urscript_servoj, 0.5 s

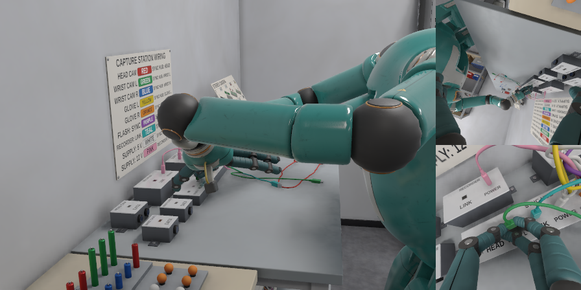R joints 64 42 -59 99 -154 77 3, 601 -144 862, 66 -7 -74, -32 -92 -21, 0, tips 0 -10 144, 12 15 146, -12 -7 141. L joints 43 81 -28 92 -48 85 28, 410 301 994, -13 -73 -67, 97 6 -25, 126, tips 0 101 126, 12 -102 129, -12 -102 128. Torso joints 473. Base. Camera 209 1140 1275, 24 -94 -24, -97 -24 -3
servoj([1.1150, 0.7412, -1.0364, 1.7238, -2.6866, 1.3496, 0.0445]) # right
rq_move(255) # right
set_thumb([0.000, -0.010, 0.144]) # right
set_index([0.012, 0.015, 0.146]) # right
set_middle([-0.012, -0.007, 0.141]) # right
servoj([0.7530, 1.4156, -0.4959, 1.6080, -0.8359, 1.4851, 0.4808]) # left
rq_move(0) # left
set_thumb([0.000, 0.101, 0.126]) # left
set_index([0.012, -0.102, 0.129]) # left
set_middle([-0.012, -0.102, 0.128]) # left
set_torso([0.473])
set_base([0.000, 0.000, 0.0000])

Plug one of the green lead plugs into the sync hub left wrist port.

servoj([1.0973, 0.7316, -1.0490, 1.6964, -2.7033, 1.3212, 0.0472]) # right
set_thumb([0.000, 0.020, 0.125]) # right
set_index([0.012, -0.016, 0.130]) # right
set_middle([-0.012, -0.018, 0.133]) # right
servoj([0.7600, 1.4137, -0.4962, 1.6049, -0.8373, 1.4878, 0.4836]) # left
set_thumb([0.000, 0.103, 0.125]) # left
set_torso([0.472])
